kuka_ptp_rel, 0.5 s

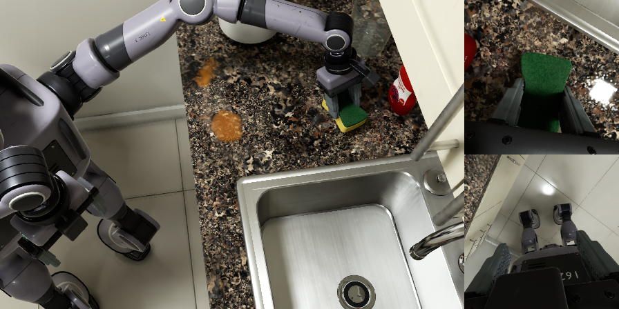R joints 152 2 -112 69 -27 100 -119, 342 0 1189, 0 0 -100, 0 -100 0, 94. L joints -47 127 19 49 141 -66 130, 529 595 969, 34 -5 -94, -41 -91 -10, 48. Torso joints 292. Camera 672 -30 1905, -27 35 -90, 80 60 0

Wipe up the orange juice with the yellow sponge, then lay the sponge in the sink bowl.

L: PTP_REL {A1 19.68, A2 -9.91, A3 -5.18, A4 18.55, A5 -9.68, A6 -4.03, A7 -10.04}
L: GRIP(46.8)
